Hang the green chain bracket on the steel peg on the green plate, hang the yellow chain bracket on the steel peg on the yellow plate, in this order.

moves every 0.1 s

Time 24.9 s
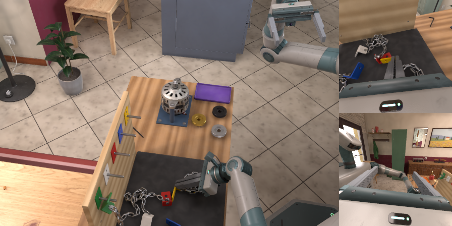C547 R600669485498507400401513503128e615744575 L505795434425564517523500597003e573752339

L502480499
L503466500498500501500
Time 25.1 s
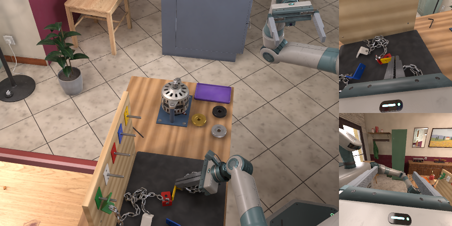C547 R600669485498507400401513503128e615744575 L506792433425564517523500597003e573751339

L504455500495500501500
L504443502490500502500e478468517
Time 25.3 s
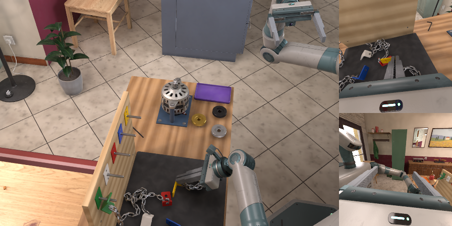C547 R600669484498507400401513503128e615744575 L506784434425564515523503597003e571748339

L504436503484499503500e472460528
L505431504480499504500e469452536
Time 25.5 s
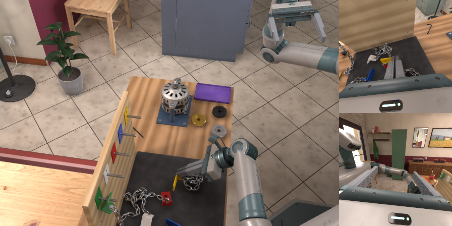C547 R600669484498507400401513503128e615744575 L507774434424564509522513597003e567742342

L506429505477499505500e468437539
L506428505476499505500e469417541
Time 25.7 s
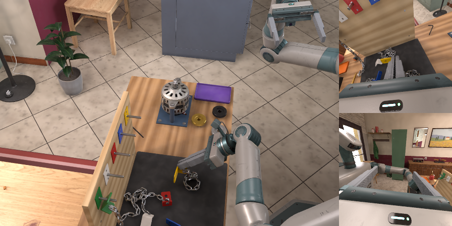C547 R600669485498507400401513503128e615744575 L507763435422562501521525594003e562733349

L506427505476499505500e474401542
L506427504476498505500e483394544
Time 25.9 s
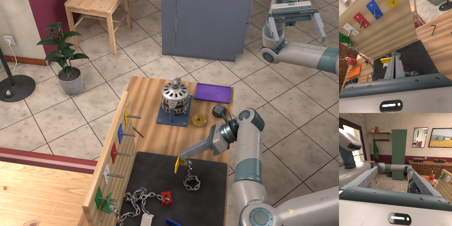C547 R600669485498507400401513503128e615744575 L508754436420560495521535591003e557718355

L506426503476498505500e493392543
L506426503476498504500e503394543
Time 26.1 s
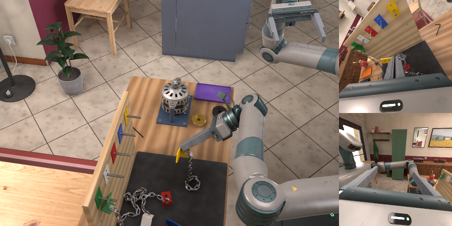C547 R600669485498507400401513503128e615744575 L509742437419557486519548586003e555700362

L505426504476498504500e513394545
L503429506476499504500e523399547
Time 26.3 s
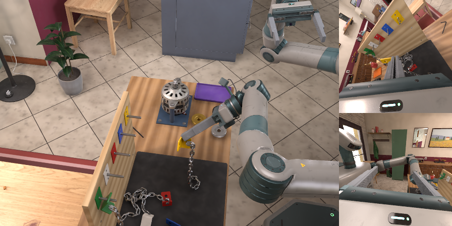C547 R600669485498507400401513503128e616744575 L509727438417551476516563576003e556682369

L500431508476499505500e531404550
L496435512476499505500e538413554
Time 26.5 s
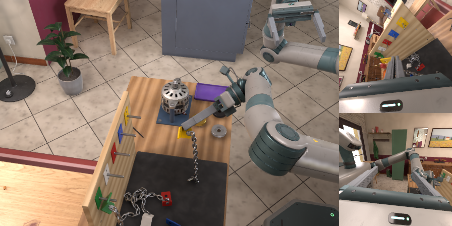C547 R600669485498507400401513503128e616744575 L509716440416545469514573567003e561665377

L491440515477498505500e541425559
L483448520477499505500e534450560
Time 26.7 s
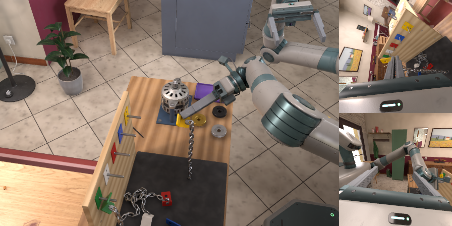C547 R600669485498507400401513503128e616744575 L508709442416539464512580559003e568652387

L474457526477499505500e523477560
L464476531477499505500e510504562
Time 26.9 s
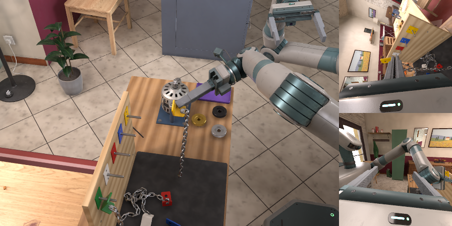C547 R601669485498507400401513503128e616744575 L503700447415530457509589545003e572645397

L458495535477500505500
L461519533478500505500e491544560
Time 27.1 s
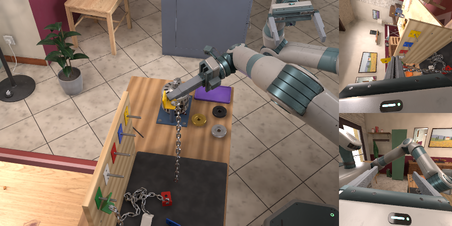C547 R601669485498507400401513503128e615744575 L497699452415524453507593536003e573648407

L468537528479501505500e487555553
L478553519482501504500
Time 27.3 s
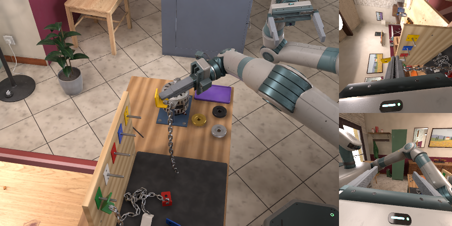C547 R600669485498507400401513503128e615744575 L491704457415516451505597524003e572656416

L486561511484501504500
L493565506486500503500
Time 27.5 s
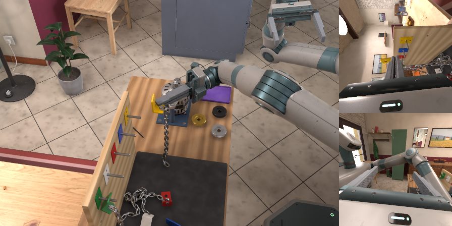C547 R600669485498507400401513503128e615744575 L487716460414508449502599513003e570665423

L496566503488500502500e487566521
L493559502490500502500e488564514
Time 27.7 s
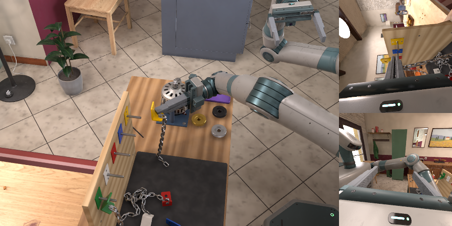C547 R600669485498507400401513503128e615744575 L487725461414505449501600507003e568675427

L487550501492500501500
L483532501e494545507
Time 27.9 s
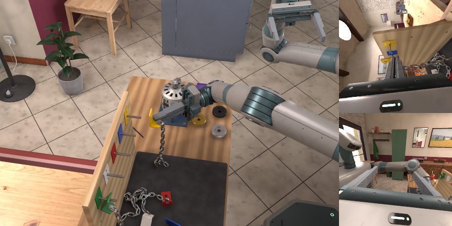C547 R600669485498507400401513503128e615744575 L484736461414501448500600501003e566684429

L483516502497501501500e495534501
L489505501
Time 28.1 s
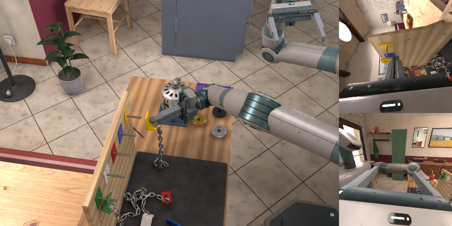C547 R600669485498507400401513503128e615744575 L481738462414500448500600500003e565690430

hold
L499499499
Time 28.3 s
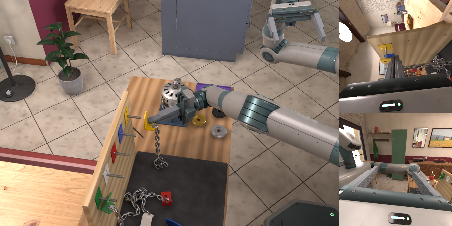C547 R600669485498507400401513503128e615744575 L480739462414499449499600500003e564692429

hold
hold
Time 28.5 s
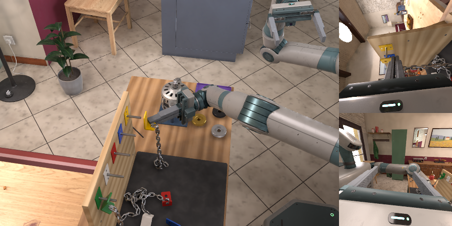C547 R600669485498507400401513503128e615744575 L480739462414499449499600500003e564692429

hold
hold
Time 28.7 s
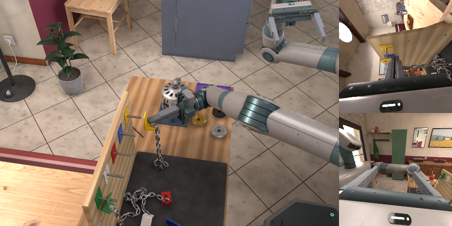C547 R600669485498507400401513503128e615744575 L480739462414499449499600500003e564692429

hold
hold
